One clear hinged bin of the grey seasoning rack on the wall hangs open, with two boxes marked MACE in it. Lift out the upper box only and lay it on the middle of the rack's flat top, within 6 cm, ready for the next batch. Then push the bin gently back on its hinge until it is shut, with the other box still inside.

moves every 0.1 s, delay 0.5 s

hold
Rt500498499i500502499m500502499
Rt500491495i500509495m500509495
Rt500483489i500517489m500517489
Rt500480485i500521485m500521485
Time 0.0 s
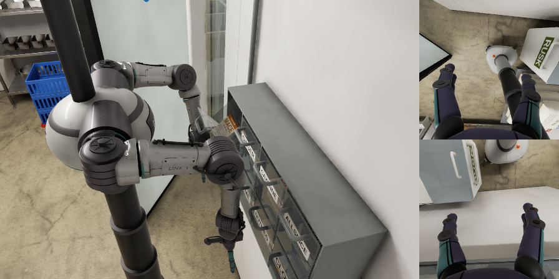C538 R509711377500600500476500597083t500450596i508549597m492549597e503613376 L487711466500600500524500403083t500550596i508451597m492451597e472617483

Rt500485487i500517487m500517487
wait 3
R499498501
R497486503t500503503i500498502m500498502
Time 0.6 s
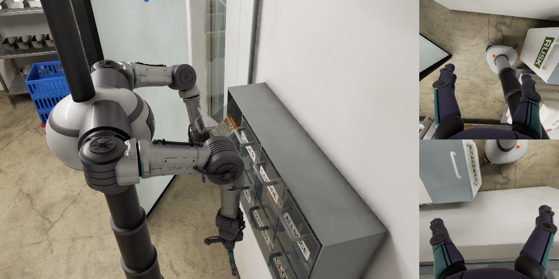C538 R509711377500600500476500597083t500432584i508567586m492567586e503613376 L487711466500600500524500403083t500550596i508451597m492451597e472617483

R494472506t500507506i500494505m500494505
R491460509t500510508i500491507m500491507
R489452511t500510508i500492505m500492505
R490447513500500499500t500508506i500496502m500496502
R491446514501500498500t500506505i500499499m500499499
R493446514501500497500t500498499i500509492m500509492
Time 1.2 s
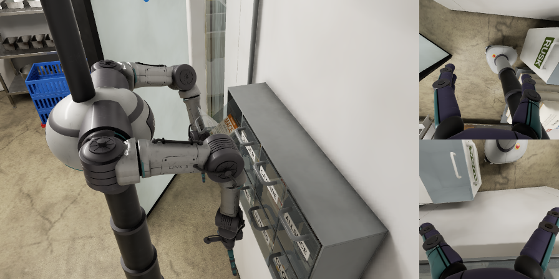C538 R509708378500600500476500597083t500428580i508571582m492571582e503610377 L487711466500600500524500403083t500550596i508451597m492451597e472617483

R495446515501500496500t500514506i500496501m500496501
R496446516501500496500t500503502i500510491m500510491
R498447516501500495500i500505495m500505495
R499447517502500494500i500504496m500504496
R500447519502500494500i500498500m500498500
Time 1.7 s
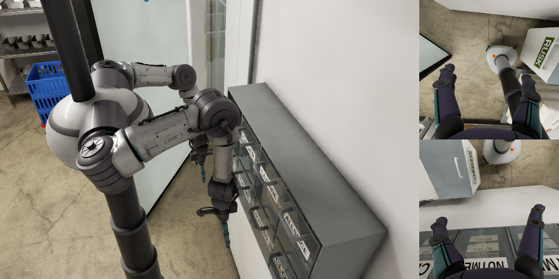C538 R504683384502600501476500597083t500441590i508559592m492559592e498585386 L487711467500600500524500403083t500550596i508451597m492451597e472617483

R500449523501500494500i500498500m500498500
R500452528501500494500i500500499m500500499
R500457535502500494500t500512505i500507495m500507495
R499462540502500494500t500530507i500496502m500496502
R497471546501500495500t500498499i500511491m500511491
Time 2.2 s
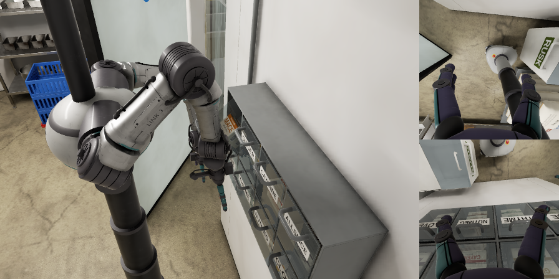C538 R503655393511599503476500597083t500444593i508563589m492563589e484559380 L487711467500600500524500403083t500550596i508451597m492451597e472617483

R496479551501500495500i500506494m500506494
R496488554501499496500i500504496m500504496e499510529
R496494555501499497500i500496502m500496502e508517529
R500503554i500492505m500492505e517526530
R505511552501500499500t500511504i500495503m500495503e521534532
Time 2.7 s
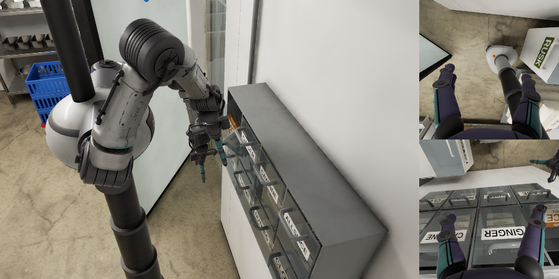C538 R503630409522597505476500597083t500455597i508561591m492561591e472549374 L487711466500600500524500403083t500550596i508451597m492451597e472617483

R510520544t500529507i500482507m500482507e523540528
R513526533t500498499i500498502m500498502e522542523
R513523521i500500501m500500501e517535515
R510517512i500505498m500505498e510524509
R505509505e504512505
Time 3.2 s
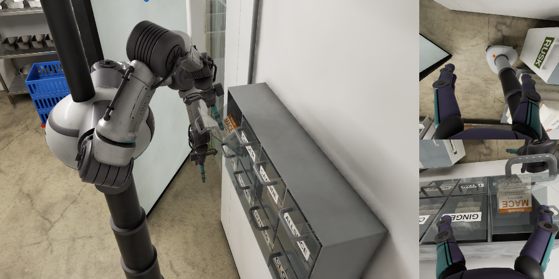C538 R501625437528596506476501597083t500444593i508561590m492561590e473556389 L487711467500600500524500403083t500550596i508451597m492451597e472617483

Re501503501
Rt500499499
hold
R500500500
R501505501500501500500
